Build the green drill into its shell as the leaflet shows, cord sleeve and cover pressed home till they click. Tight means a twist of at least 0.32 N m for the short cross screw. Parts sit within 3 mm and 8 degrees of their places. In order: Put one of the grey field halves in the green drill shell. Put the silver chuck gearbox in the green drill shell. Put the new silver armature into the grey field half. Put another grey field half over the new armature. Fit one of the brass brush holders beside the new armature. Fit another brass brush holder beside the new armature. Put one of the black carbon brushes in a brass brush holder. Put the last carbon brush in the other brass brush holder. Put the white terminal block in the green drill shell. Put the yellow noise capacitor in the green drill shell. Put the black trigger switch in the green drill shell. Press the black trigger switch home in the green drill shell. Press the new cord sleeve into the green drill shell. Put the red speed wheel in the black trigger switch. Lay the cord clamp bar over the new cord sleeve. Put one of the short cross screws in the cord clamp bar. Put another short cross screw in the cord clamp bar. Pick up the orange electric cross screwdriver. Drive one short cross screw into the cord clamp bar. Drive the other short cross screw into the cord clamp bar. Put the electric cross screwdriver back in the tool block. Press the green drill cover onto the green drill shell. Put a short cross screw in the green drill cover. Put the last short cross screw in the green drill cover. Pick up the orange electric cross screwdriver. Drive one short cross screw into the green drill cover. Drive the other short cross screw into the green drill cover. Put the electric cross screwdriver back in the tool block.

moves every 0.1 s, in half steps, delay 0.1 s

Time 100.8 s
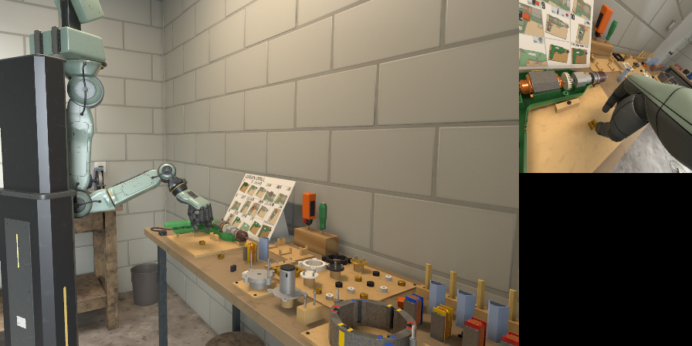C505 R441586610508599509592496461014t519533649i521579650m508552590r487548580e333557577

R498492498502536498500
R498492500502536498500
R498490500502534498500
R498492500502530498500
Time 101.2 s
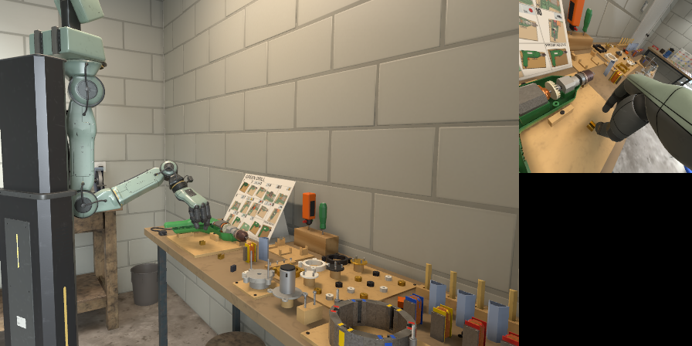C505 R441584609512599509578496437014t519533649i521579650m508552590r487548580e337557579

R498494500502526498500
R498496500502516498500
R500498502500506500500
hold
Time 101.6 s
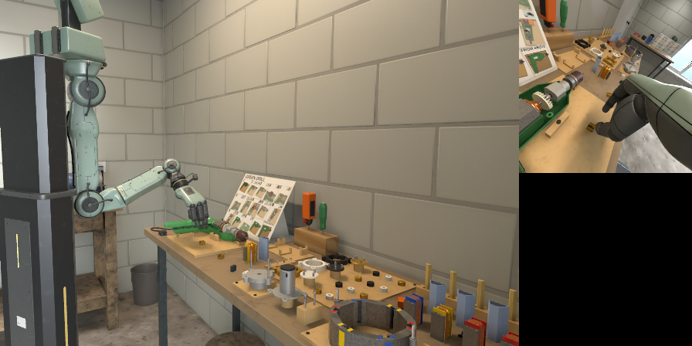C505 R441583609516598509564496424014t519533649i521579650m508552590r487548580e340557581

R500500500
hold
hold
hold
R500512500500502500500
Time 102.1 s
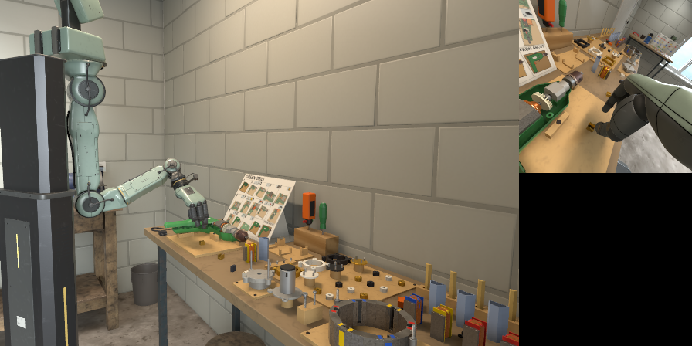C505 R440583609516598508564496423014t519533649i521579650m508552590r487548580e341557581

R500526498500504500500
R500544498500506500500
R502558500500506500500
R500554500500504500500
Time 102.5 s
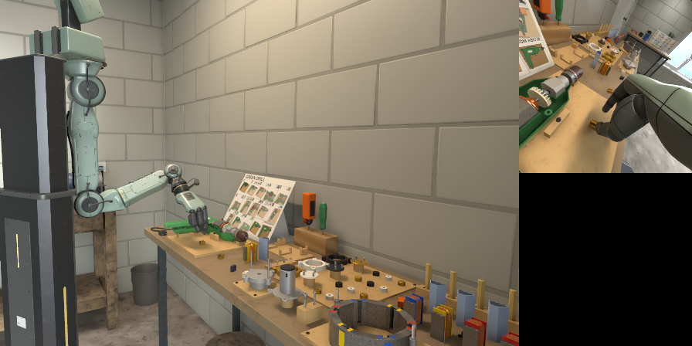C505 R441590609516598508561496421014t519533649i521579650m508552590r487548580e340557580

R500542500
R500530500
R500520500
R500510500
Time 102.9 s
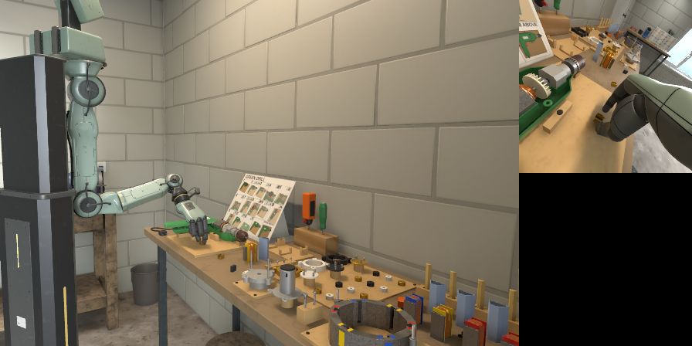C505 R441599609516598507560496420014t519533649i521579650m508552590r487548580e339557580

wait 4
Rt500503500i500498500
Rt500505500i500496500
hold
Rt500504500i500496500
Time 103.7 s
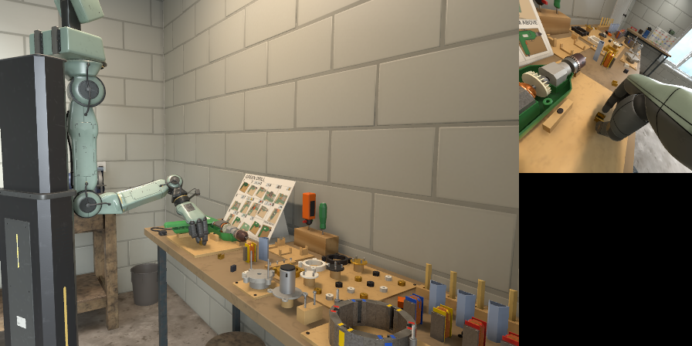C505 R441600609516598508560496420010t520536649i521578650m508552590r487548580e339557580

Rt500504500i500496500
Rt500504500i501496500
Rt500504500i501496500
Rt500502499i500497499r500500499
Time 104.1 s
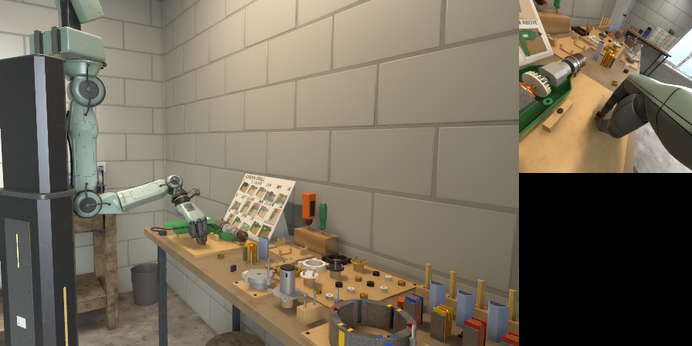C505 R441600609516598508560496420004t520540649i521574650m508552590r487548580e339557580

Rt501506498i501493498m500500497r500500497
Rt501510496i501490496m500499496r500500496
Rm500500496r500500496
Rt501511497i502490497m500500496r500500496
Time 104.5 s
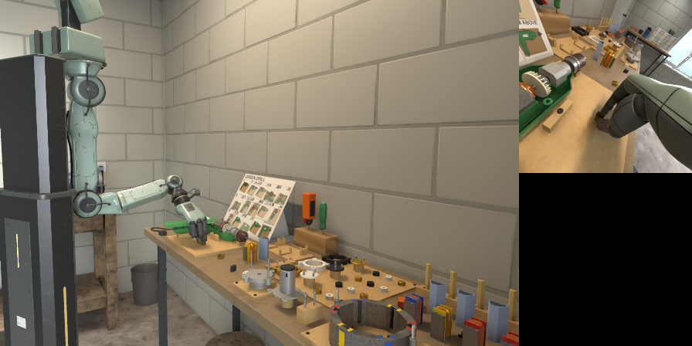C505 R441600609516598508560496420002t520541648i521572650m508552587r487548577e339557580

Rm500500496r500500497
Rm500500496r500500497
Ri501490497m500500496r500501497
R500492502
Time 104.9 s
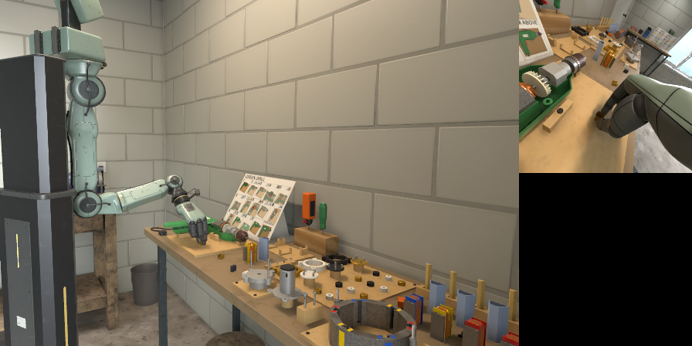C505 R441600609516598508560496420002t520541648i522572650m508552582r487548573e339557580

R501476504500498500500m500500496r500501497
R508462522500488500500
R515452546500476500500m500501497r500501497
R521446564500468500500
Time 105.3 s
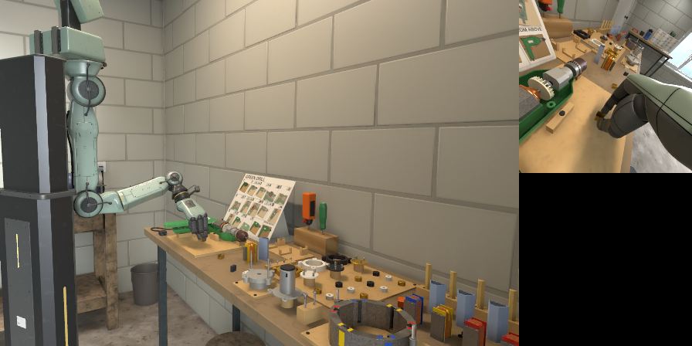C505 R441595611516598508563496423002t520541648i521572650m508553578r487550569e340557580

R525444568500464500500
R522452562500462500500m500501499r499501499
R518462553502462500500
R513470544502464500500
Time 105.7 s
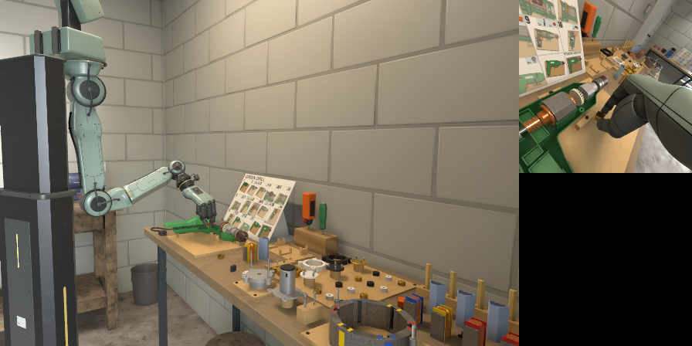C505 R446583626513599511582496442003t520541648i521572650m508554576r486551567e346557585

R511476535502464500500
R512482531502462498500
R511486527500462498500
R510490522500462500500
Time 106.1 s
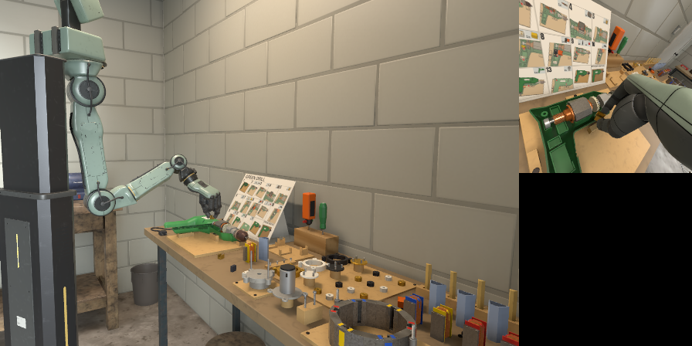C505 R449578634509598515595497468003t520541648i521572650m508554576r486551567e349557586

R508494518502462500500
R507496516502464500500
R505498515500464500500
R505500513500462498500
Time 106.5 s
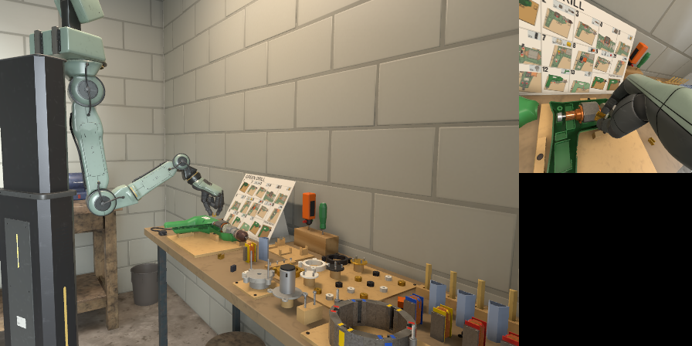C505 R450576639504599517600497496003t520541648i521572650m508554576r486551567e350557586

R505500513502462500500
R505500513502464500500
R506500511500464500500
R506502511500462500500
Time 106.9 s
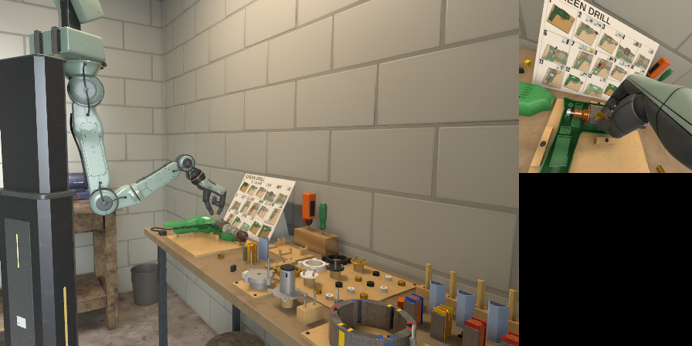C505 R451576642499598517597497525003t520541648i521572650m508554576r486551567e353557587

R505502513502462500500
R505500513502464500500
R505500513500464500500
R505500513500462500500
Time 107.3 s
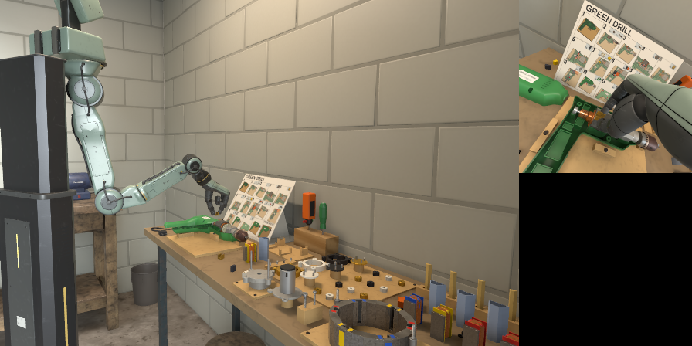C505 R452577645494598517586497552003t520541648i521572650m508554576r486551567e358556588

R505500513500462500500
R505500513500464500500
R505502513500464500500
R505502513502462500500
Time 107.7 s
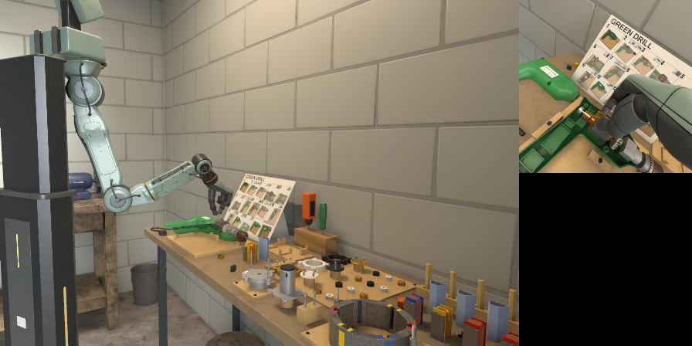C505 R453577648490599514567496574003t520541648i521572650m508554576r486551567e367554590

R505500513502462500500
R505500513500464500500
R505500513500464500500
R505500513500462502500
